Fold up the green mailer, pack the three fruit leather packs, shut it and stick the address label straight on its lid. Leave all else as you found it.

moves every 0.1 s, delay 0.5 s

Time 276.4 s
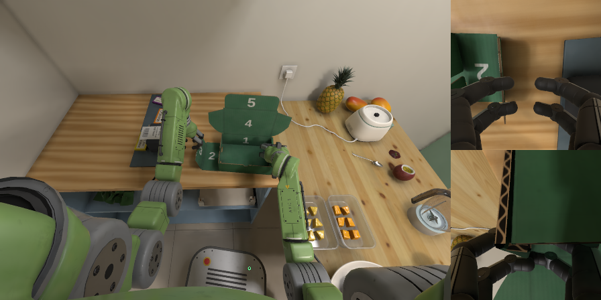C556 R552662365507567574400500509005t519488631i518509630m482510631r482503619e550635243 L461656366500600500400500509023t519518631i518478631m482482631r482518631e455620293 E508556

L495515500500500504500e501502496
L504520498e502506495
Re500499500 L512524497500500499500
L522532496498500495500i500496501m500497501
Rr500493508 L530540495497500493500i500494504
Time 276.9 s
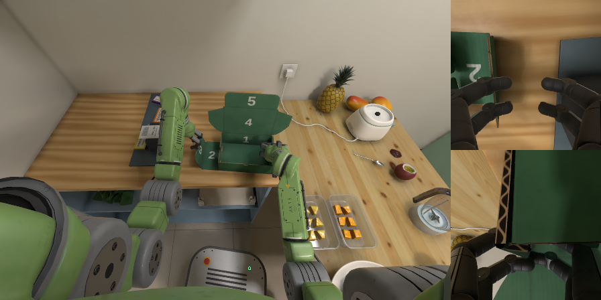C556 R552661365507567574400500509005t519488631i518509630m482510631r482503619e550635243 L457657366498600500400497508037t519527631i518474631m482474631r482526631e455620293 E508556

Rr500493508 L533545494497499495500i500494505m500496504
R500504503r500493508 L533533498499499496500m500501502
L528512499500500496500i500500502m500501500
Rr500493509 L521507496500500497500
L514505496
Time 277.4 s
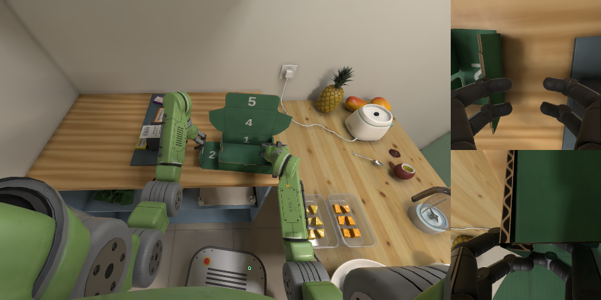C555 R552661366507566574400500509005t519488632i518510630m482510631r482502620e550636246 L464661369506600502401506509040t519528631i518472627m482471629r482528631e455621296 E508556

L509505497i500497502
L507503498i500496502
L507502498i500495502m500499500
L505500498500500499500
L503498498500500497500t500499500i500495502
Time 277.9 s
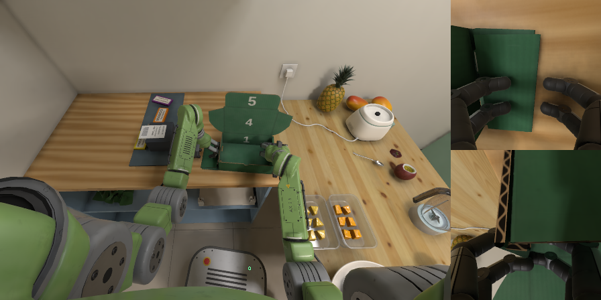C556 R552660365507567574400500509005t519488631i518509630m482510631r482502620e550635243 L478674365514599499401514507038t519528631i518474631m482473630r482528631e458626291 E508556

L502495498499500494500t500498499i500495501
L501491498499500490500t500497499i500496501
L501485499499500485500t499500500i500501500m500502500r500497499
L503481499499500482500t500498499i500509497m500506498r500493497
L505478499499500481500m500507498r500492497
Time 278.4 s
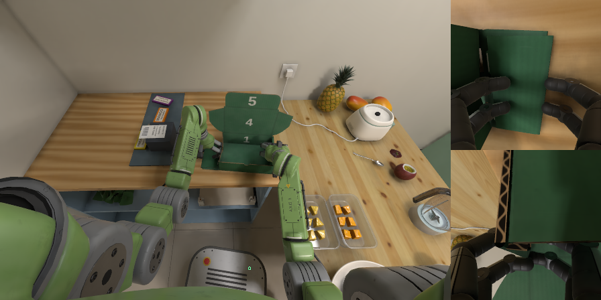C556 R552661365507567574400500509005t519488631i518509630m482510631r482502620e550635243 L480674365515599499401515508041t519530631i518473631m482472630r482530631e459626291 E508556

L508477498499501482500i500506498m500505499
L514477498499501486500t500496499m500503499r500492498
L520480498499500492500m500502499r500492498
L524485497499500496500t500496499i500504499m500503499r500491499
L526489496t500498500i500503500m500502500r500496501
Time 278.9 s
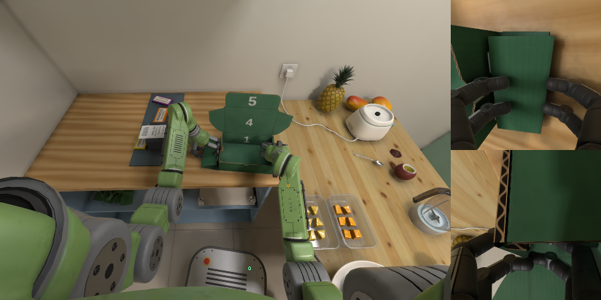C556 R552660365507567574400501509005t519488631i518509630m482510631r482501620e550635243 L481667364537593497407537507041t518531631i518474630m482475630r482530631e455626291 E508556

L526493497500501502500t500501501i500494502m500493502r500505503
L525498497501501505500r500508504
L516500498r500510505
Rt500506497r500493509 L506502499r500511505
L500503500499500500500r500512506
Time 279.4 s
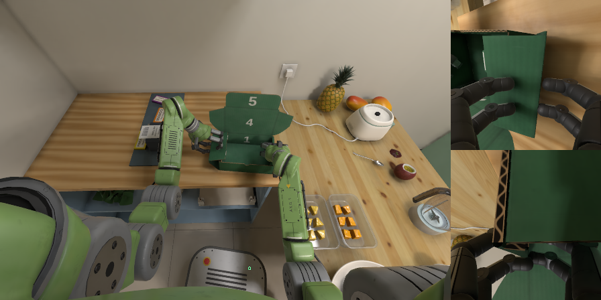C556 R552660365507567574400500509005t519487632i518509629m482510631r482501620e550635243 L490657364552585496415552506031t518527629i518479628m482480628r482522627e454625292 E508556

L499501500i500499500
Lr500499500
Lr500495498
Lt500498500i500501500m500501501r500499499
L499500500504497501500i500507500m500506501r500496499
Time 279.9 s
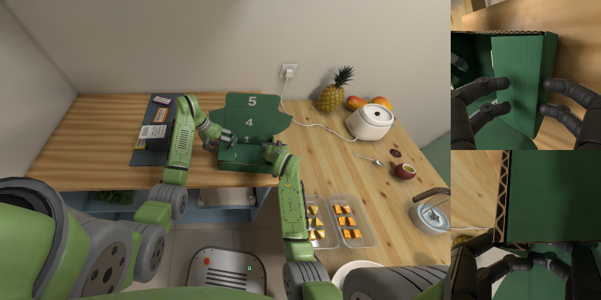C556 R552660365507567574400500509005t519487632i518509630m482510631r482501620e549635244 L498656363548588496413548507039t518528631i518473631m482473630r482529631e458624293 E508556

L498500501509493502500t500499499i500512500m500512500r500491499
L497501502513490504500r500487499
L497502503514489506500i500505500m500505500r500488500
L497502503514490507500t500498500i500501499m500501499r500498499
L498502503514491507500t500496499i500504497m500503498r500497497
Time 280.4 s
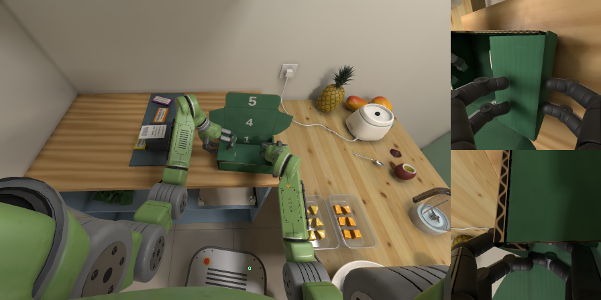C556 R552660365507567574400500509005t519487632i518509630m482510631r482501620e550635243 L498656363548588497413548507041t518529631i518472631m482473631r482530631e458624293 E508556

L498503503514491508500t500494499i500506498m500506498r500496497
Rr500492510 L497503502515491509500i500506499
L498502502515492509500t500495499m500505499r500496499
L498504502515492509500t500496499i500506499
L498505503515492509500m500501500
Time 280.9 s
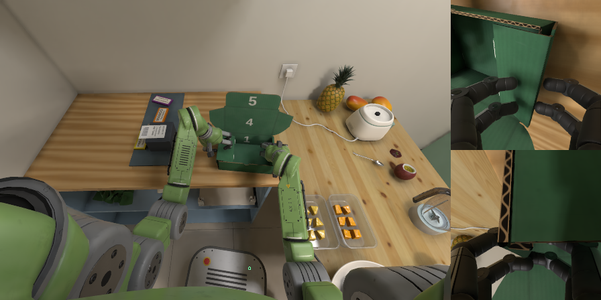C556 R552660365507567574400500509005t519487632i518509630m482510631r482501620e550635243 L496657366537589525408538501029t518528630i518482630m482483630r482521631e458631281 E508556

L498505503515492509500i500505501
L498506503515493509500
L499505503516494509500i500504502
L499506502511496506500
L498506501505498503500t500496498
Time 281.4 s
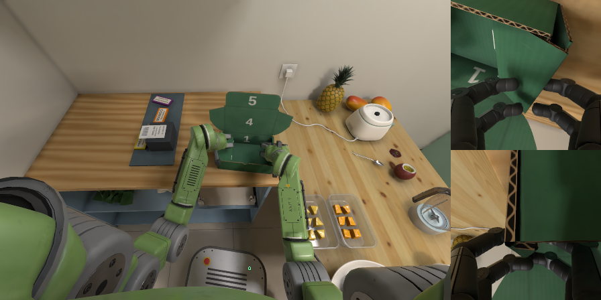C555 R552661365507567574400500509005t519488631i518509630m482510631r482501620e549635244 L495657368518582554403524495024t518524630i518484628m482489628r482516629e458635270 E508556

hold
hold
L498507502500505505500
Ri501494496 L499507503501509508500
L499508503501511509500
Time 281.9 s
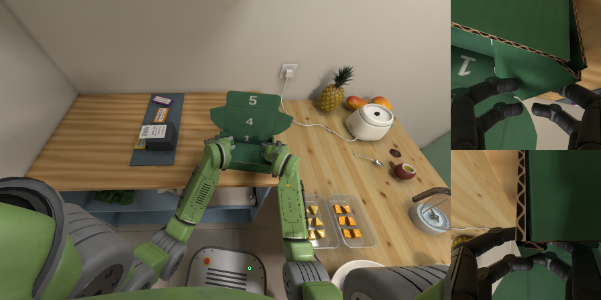C555 R552660365507567574400500509005t519488631i518510630m482510631r482501620e549635244 L494655369503568573402515489024t518524631i518484628m482489628r482516628e457638261 E508556

L498509504501510509500
L497509503500508507500
L497510503500505505500
hold
L497510502499501503500
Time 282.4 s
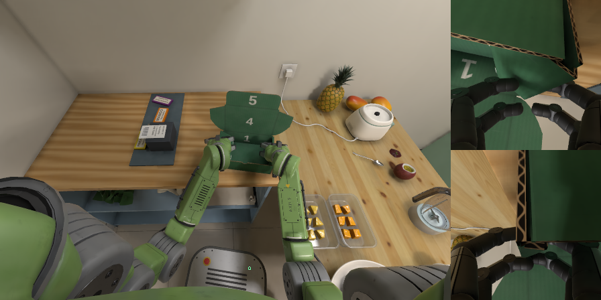C555 R551660365507567574400500509005t519488631i518510630m482510631r482501620e549635244 L495655370505567574400509498024t518524630i518484628m482489628r482516628e457638260 E508556

hold
L496510502
hold
hold
L496512502i500505502
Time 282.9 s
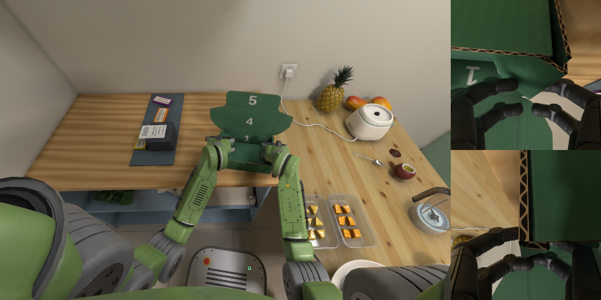C555 R551660366507567574400500509005t519489631i518510630m482510631r482502620e549636244 L495655370507566575400502508023t518522629i518483628m482489628r482516628e456638260 E508556

L496514502
L496517502i500506501
L496521502
L496525501
L497521502
L497516501i500506499m500501500r500499500
L496516500500500501500t500499500i500508498m500502499r500498499
L496513500
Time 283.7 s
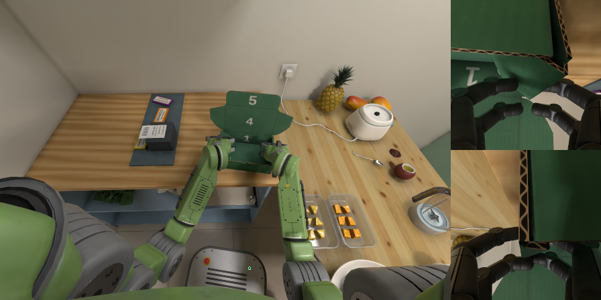C555 R551661366507567574400500509005t519489631i518510630m482510631r482502620e549636245 L496656371507566575400502508023t518522629i518483627m482489628r482516628e456638260 E508556

hold
Li500507498r500499500
R499500500500500500500 L499500500500500500500
hold
L499501501
